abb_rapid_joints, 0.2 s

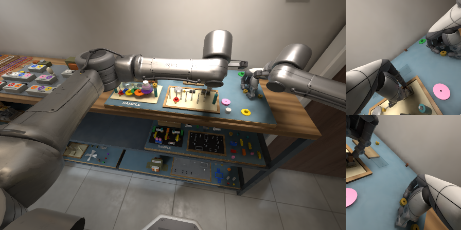R joints 64 64 -61 111 57 -64 51, 703 -235 885, 0 0 -100, 97 26 0, 15, tips 16 29 122, 18 73 123, 6 47 81, -11 44 72. L joints 82 28 -70 104 50 -93 89, 659 -62 925, -1 0 -100, -100 0 1, 0, tips 17 -40 134, 17 -63 136, 7 -49 67, -11 -46 60. Torso joints 598. Base. Camera 135 11 1295, 67 11 -74, 16 -99 0
T_ROB_R: MoveAbsJ [63.8,63.6,-61.2,110.6,57.3,-64.0,50.8], vmax, fine, tool0;
T_ROB_R: g_MoveTo 15.3;
T_ROB_R: Set_thumb [16.1,28.6,122.2];
T_ROB_R: Set_index [17.7,73.4,123.2];
T_ROB_R: Set_middle [6.5,46.8,80.6];
T_ROB_R: Set_ring [-10.7,43.5,71.8];
T_ROB_L: MoveAbsJ [82.4,27.9,-69.5,104.2,49.6,-93.2,89.1], vmax, fine, tool0;
T_ROB_L: g_MoveTo 0.1;
T_ROB_L: Set_thumb [16.8,-39.8,134.0];
T_ROB_L: Set_index [17.2,-63.3,136.2];
T_ROB_L: Set_middle [6.9,-48.8,67.5];
T_ROB_L: Set_ring [-10.6,-45.9,60.3];
Set_torso [597.5];
Set_base [0.0,0.0,0.0];

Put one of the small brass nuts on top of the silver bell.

T_ROB_R: MoveAbsJ [63.9,63.7,-62.2,110.6,56.9,-63.3,51.3], vmax, fine, tool0;
T_ROB_R: g_MoveTo 8.4;
T_ROB_R: Set_thumb [17.0,33.2,122.2];
T_ROB_R: Set_index [17.7,69.5,123.3];
T_ROB_R: Set_middle [6.4,46.8,80.9];
T_ROB_R: Set_ring [-10.7,43.5,72.0];
T_ROB_L: MoveAbsJ [84.1,30.9,-68.7,105.1,52.5,-91.2,85.6], vmax, fine, tool0;
T_ROB_L: g_MoveTo 3.9;
T_ROB_L: Set_thumb [16.3,-35.8,134.0];
T_ROB_L: Set_index [16.8,-67.2,135.6];
T_ROB_L: Set_middle [6.8,-48.8,68.4];
T_ROB_L: Set_ring [-10.6,-45.4,61.3];
Set_torso [599.2];
Set_base [0.2,-0.1,0.0];
